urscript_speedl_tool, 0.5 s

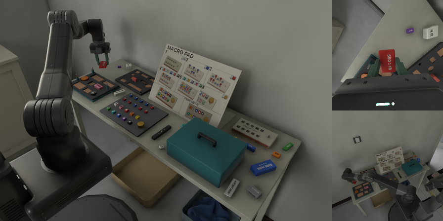R -389 682 1332, 0 100 0, 100 0 4, 43. Base. Camera 759, -1 62 78, 100 1 0

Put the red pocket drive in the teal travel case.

speedl(in_tool([-0.129, -0.104, -0.030, 0.00, -0.01, -0.68]), a=5)
rq_move(178)
set_base([0.000, 0.000, 0.000])
